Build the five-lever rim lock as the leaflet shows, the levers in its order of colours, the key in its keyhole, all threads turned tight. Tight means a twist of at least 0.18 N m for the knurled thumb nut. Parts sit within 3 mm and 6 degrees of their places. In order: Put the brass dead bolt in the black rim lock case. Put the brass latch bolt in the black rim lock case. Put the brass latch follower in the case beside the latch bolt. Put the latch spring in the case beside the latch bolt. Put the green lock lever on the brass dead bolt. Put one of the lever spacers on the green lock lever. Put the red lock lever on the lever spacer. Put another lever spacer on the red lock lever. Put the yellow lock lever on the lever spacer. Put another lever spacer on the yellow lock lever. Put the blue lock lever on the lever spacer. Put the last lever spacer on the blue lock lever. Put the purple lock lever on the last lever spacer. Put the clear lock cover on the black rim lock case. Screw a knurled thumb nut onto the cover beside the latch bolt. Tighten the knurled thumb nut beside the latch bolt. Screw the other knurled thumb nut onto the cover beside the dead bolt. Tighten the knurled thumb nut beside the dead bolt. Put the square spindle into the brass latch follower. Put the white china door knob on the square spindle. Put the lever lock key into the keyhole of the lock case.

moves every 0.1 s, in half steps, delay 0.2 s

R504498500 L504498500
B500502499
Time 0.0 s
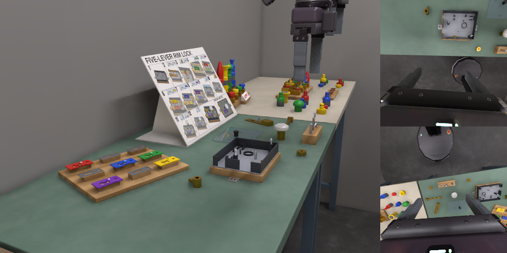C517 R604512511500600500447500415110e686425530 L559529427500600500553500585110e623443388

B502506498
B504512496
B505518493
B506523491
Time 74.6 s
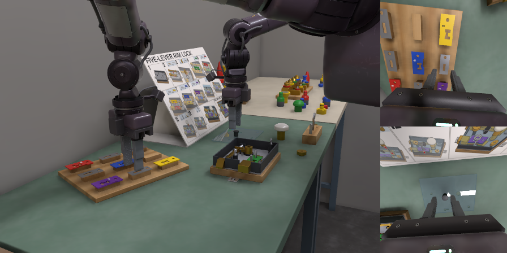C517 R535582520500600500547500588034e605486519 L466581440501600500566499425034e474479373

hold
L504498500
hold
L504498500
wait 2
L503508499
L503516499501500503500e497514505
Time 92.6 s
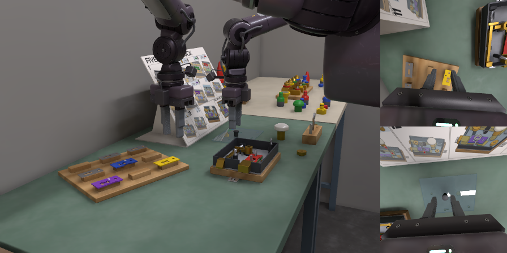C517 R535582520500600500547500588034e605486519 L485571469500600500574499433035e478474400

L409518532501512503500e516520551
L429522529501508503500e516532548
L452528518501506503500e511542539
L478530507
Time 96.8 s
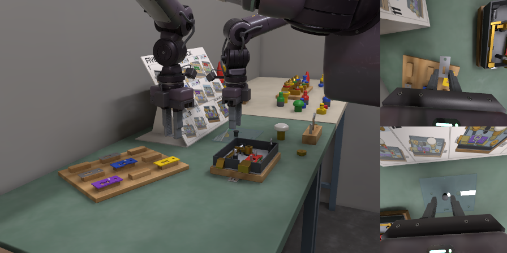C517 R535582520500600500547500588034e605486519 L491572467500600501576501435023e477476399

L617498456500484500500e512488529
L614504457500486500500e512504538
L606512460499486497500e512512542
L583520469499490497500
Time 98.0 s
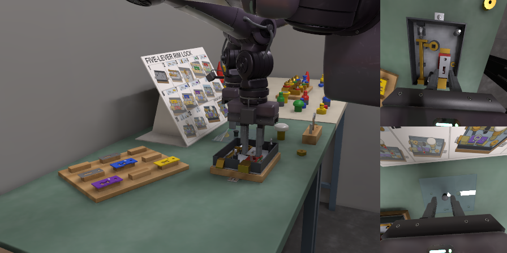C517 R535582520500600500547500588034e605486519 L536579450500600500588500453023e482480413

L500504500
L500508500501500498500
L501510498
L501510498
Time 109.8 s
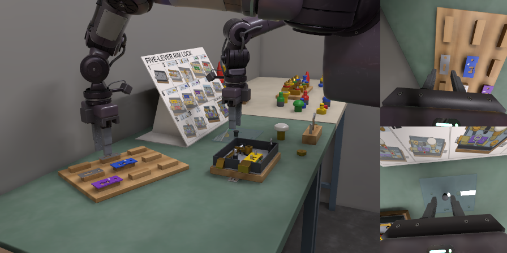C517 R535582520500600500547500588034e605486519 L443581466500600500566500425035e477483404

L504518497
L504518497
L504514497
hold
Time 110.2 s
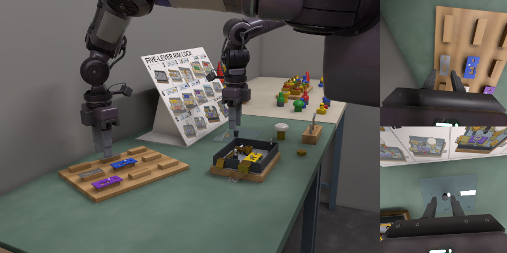C517 R535582520500600500547500588034e605486519 L443583466500600500565500424035e477484405

hold
L504498500500500500465
hold
hold
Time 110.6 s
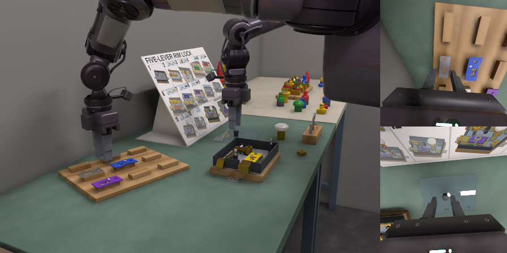C517 R535582520500600500547500588034e605486519 L443585466500600500565500424035e477485405

hold
hold
hold
hold
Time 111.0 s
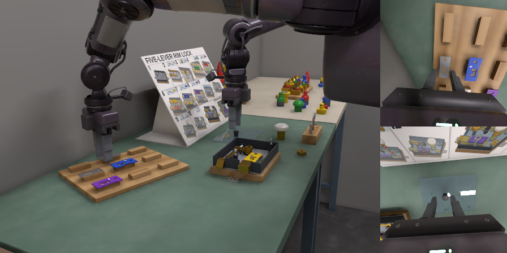C517 R535582520500600500547500588034e605486519 L443585466500600500565500424026e477485405

hold
L505480498
L513462496500498500500
L540450491500496500500
L570450486500494500500
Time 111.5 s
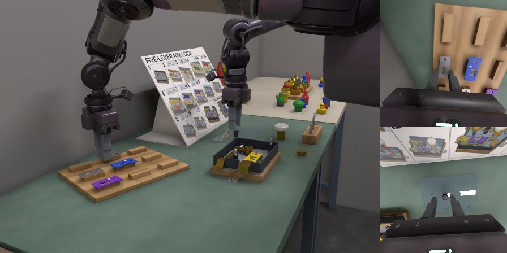C517 R535582520500600500547500588034e605486519 L443584466500600500565500424023e477485405

L597454482500490500500
L614464480498488499500
L620472481498488499500
L619478482501486498500e500484482
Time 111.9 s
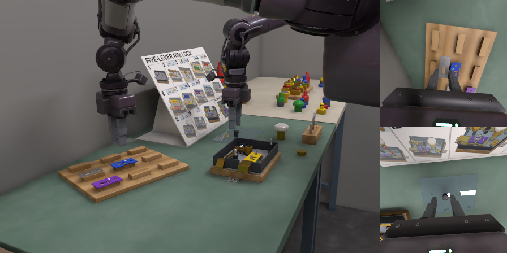C517 R535582520500600500547500588034e605486519 L457574463500600501569501428023e475479395

L620484481499484497500e504480497
L623488480498484499500e504486506
L625492481498484499500e502498514
L623496480499486497500e509484527
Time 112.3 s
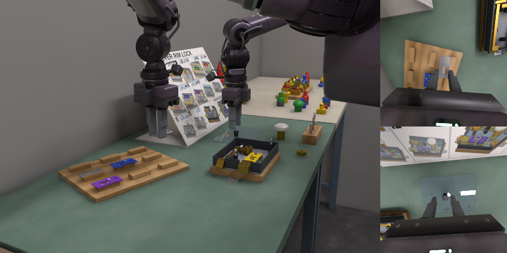C517 R535582520500600500547500588034e605486519 L482569459500600501576501436023e475475389

L623500480501486498500e514476539
L623504480500486500500
L618512480498488499500
L610520482499488497500
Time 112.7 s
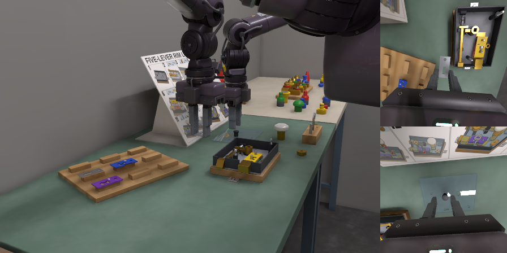C517 R535582520500600500547500588034e605486519 L509568455500600501583501445023e477471394

L588530487501490498500
L562538489
L532538494500498500500
L511530497
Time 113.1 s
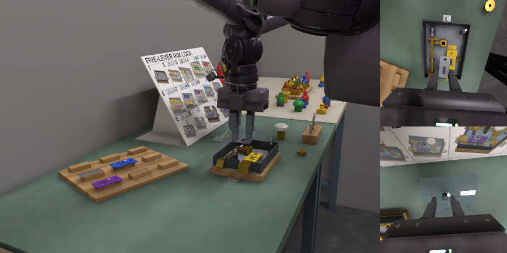C517 R535582520500600500547500588034e605486519 L532572451500600500588500452023e480475408

L501516498
hold
hold
hold
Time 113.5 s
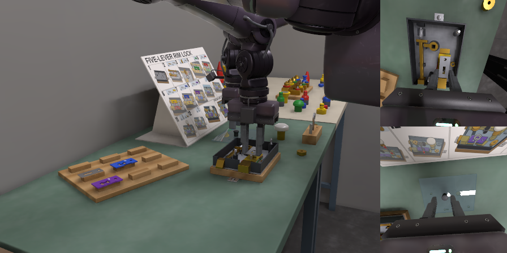C517 R535582520500600500547500588034e605486519 L537579450500600500588500453023e482479413

L500502500
L500506500
L501510498e499500502
L501510498
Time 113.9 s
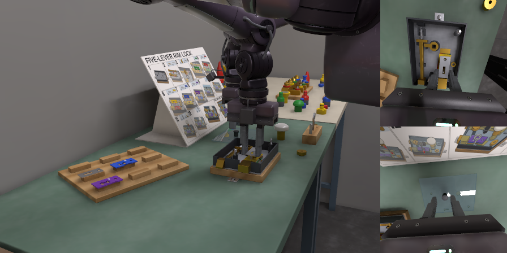C517 R535582520500600500547500588034e605486519 L536580451500600500588500453023e482479413

L503510499
L503506499
hold
hold
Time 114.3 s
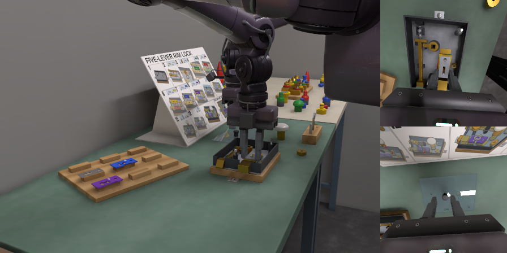C517 R535582520500600500547500588034e605486519 L536582450500600500588500453023e482480413

L501498498501500498510
L501498498501500498504
hold
L503500499
L503492499
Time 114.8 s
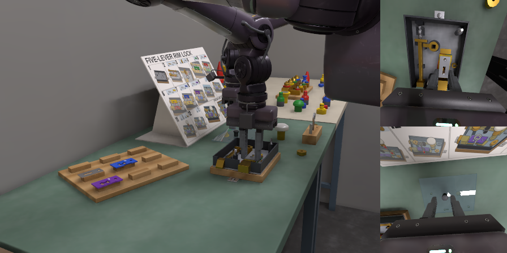C517 R535582520500600500547500588034e605486519 L536582450501600500588500453027e482480413

L501474498
L489462499
L467460499502502501500
L439466500500506500515
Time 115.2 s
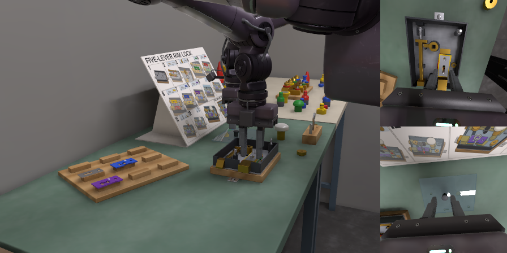C517 R535582520500600500547500588034e605486519 L536580451501600500588499453027e481479412

L408474500500510500500
L387482501500514500500e481486423
L380488501499516502500e488488435
L378492501499518502500e491496444
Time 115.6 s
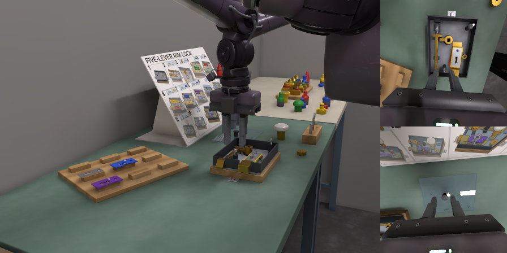C517 R535582520500600500547500588034e605486519 L523572451501600501586500449027e477475400

L380496501500518500500e493502456
L379500503500518500500e496500469
L379504503501518503500
L380508501501518503500
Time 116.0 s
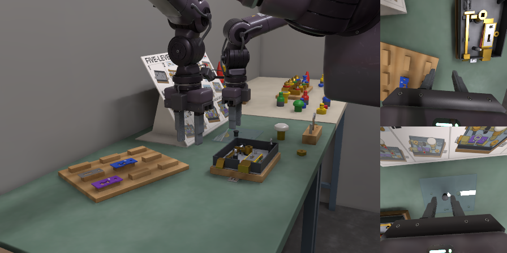C517 R535582520500600500547500588034e605486519 L496571452501600501579499438042e475473386

L383512501499516502500
L395518503499514502500
L416524502501510503500e496526525
L444528500501506503500
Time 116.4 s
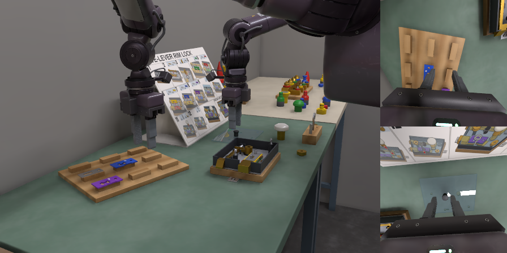C517 R535582520500600500547500588034e605486519 L468573452501600500570499429042e475474383

L473530500
L496522500500502500500
L504508502
hold
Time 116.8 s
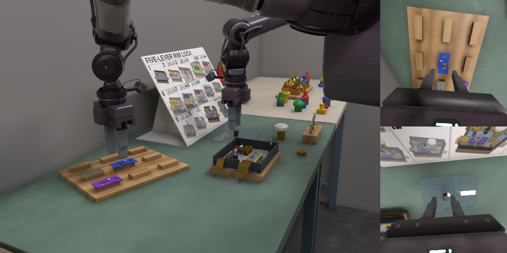C517 R535582520500600500547500588034e605486519 L454579452501600500566500425042e474479386

L503498499
hold
hold
L504508497501500503500
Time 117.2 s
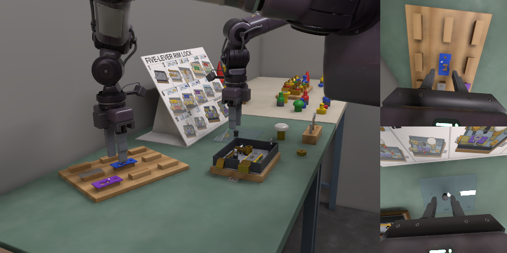C517 R535582520500600500547500588034e605486519 L454581452501600500566500425042e474480387

L504518497e498520508
L503520499499500502500e498522508
L503516499e499520511
L503508499
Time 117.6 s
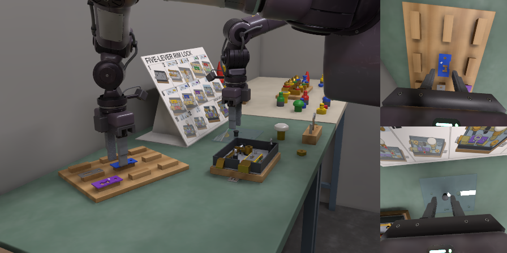C517 R535582520500600500547500588034e605486519 L454583452500600500566500425042e473481387

hold
hold
L504498500500500500460
L504498500500500500460
L503498499500500500460
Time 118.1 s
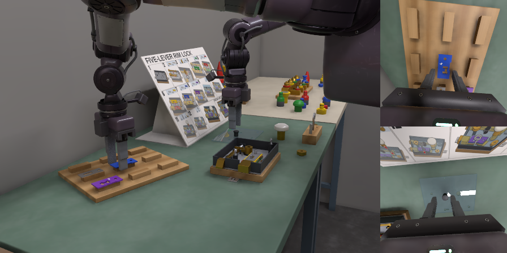C517 R535582520500600500547500588034e605486519 L454585452500600500566500425042e473484387

hold
L503496499500500500467
hold
hold
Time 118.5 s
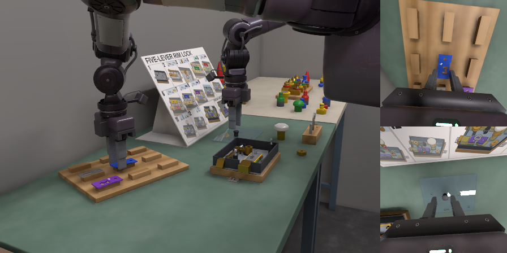C517 R535582520500600500547500588034e605486519 L454585452500600500566500425029e473484387

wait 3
L505482498
L514464498
L543456500500496500500
L573458497499492502500
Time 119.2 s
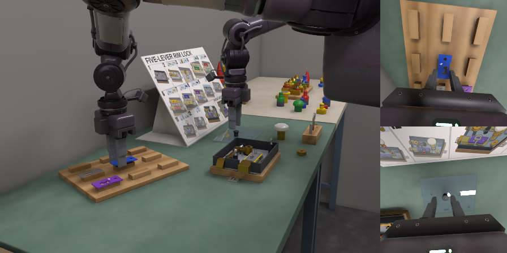C517 R535582520500600500547500588034e605486519 L455583452500600500566500425029e473483387

L598462497499488502500
L615470496500486500500
L621476497501484498500e503490508
L623482498501484498500e504486522
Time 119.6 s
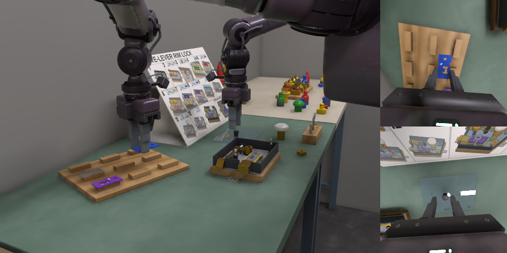C517 R535582520500600500547500588034e605486519 L472574452499600500571501430029e473480382

L625488497498482499500e506478537
L625490497498482499500e508480547
L623494496500482500500e511490557
L623498498501482498500e517486567
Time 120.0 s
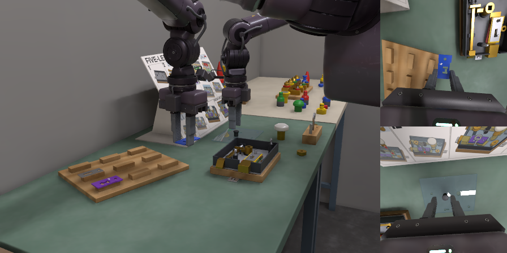C517 R535582520500600500547500588034e605486519 L499571451499600500579501439029e474477385

L619504496501486498500e525482578
L610510496498488499500e529494584
L589518496498490499500e523512573
L564526497501494498500e516520551
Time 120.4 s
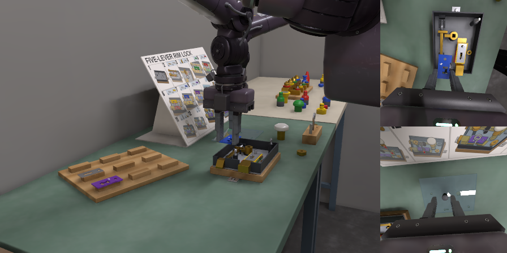C517 R535582520500600500547500588034e605486519 L525571450499600500586501449029e478473400

L534530499e508518529
L510528498500498500500
L501516498
hold
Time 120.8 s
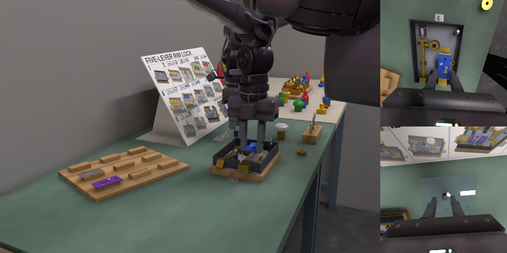C517 R535582520500600500547500588034e605486519 L536577450499600500588501452029e482476412

hold
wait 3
L499500497
hold
hold
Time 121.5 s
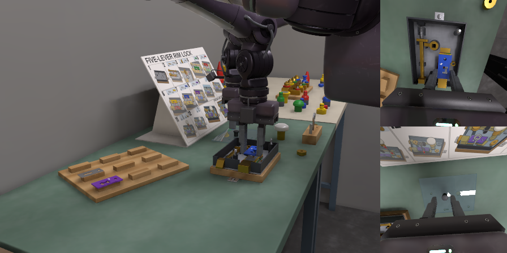C517 R535582520500600500547500588034e605486519 L536579450499600500588501453029e483477413

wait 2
L503504499501502498500
L501508498
L501510498
L500510500
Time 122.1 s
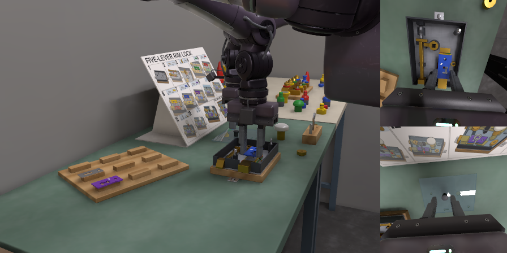C517 R535582520500600500547500588034e605486519 L536580450500600500588500452029e482478413

L501508498
L503506499
hold
hold
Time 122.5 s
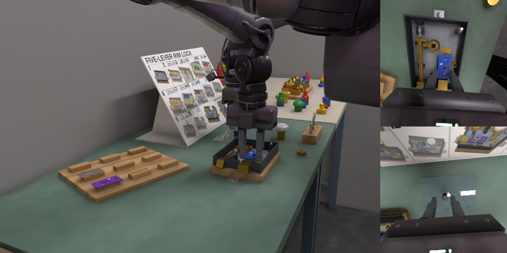C517 R535582520500600500547500588034e605486519 L536582450500600500588500452029e482479413

hold
L501500498503500499510
L501500498503500499506
L501498498500500500500
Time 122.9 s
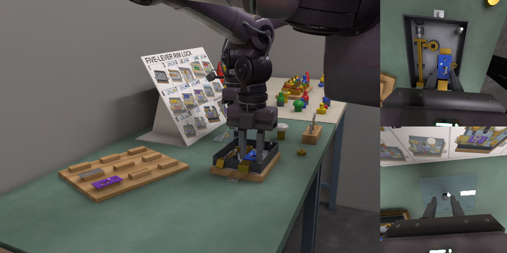C517 R535582520500600500547500588034e605486519 L536582450500600500588500452029e482479413

hold
hold
hold
L501490498
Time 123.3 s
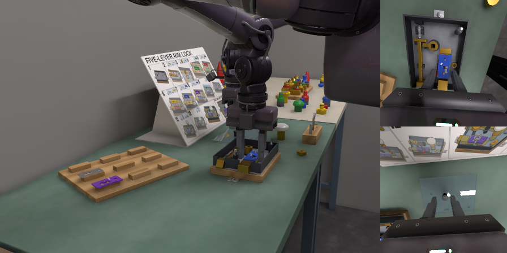C517 R535582520500600500547500588034e605486519 L536582450500600501588500452035e482480413

L501474498
L492460498
L474454493500502500500
L446456491500506500500
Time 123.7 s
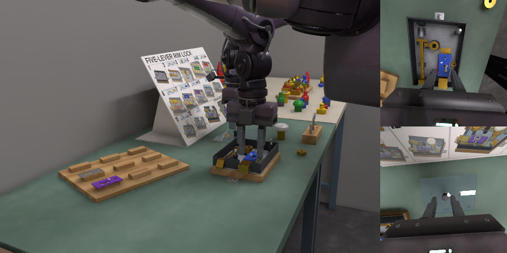C517 R535582520500600500547500588034e605486519 L536578450500600501588500452035e482478412

L416464488500508500500e478474419
L397472486500508500500
L388478485500510500500
L387486485499512502500
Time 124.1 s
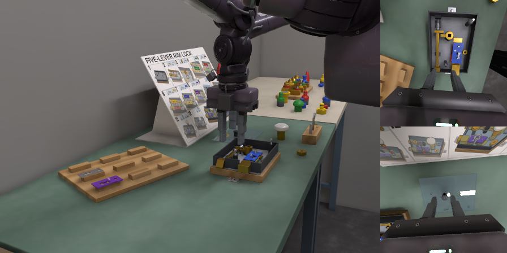C517 R535582520500600500547500588034e605486519 L521570449501600501585500448035e478472399

L387492485499514502500
L388496485499514502500e497504449
L388496485499514502500e499502462
L388500485499514502500e499504475
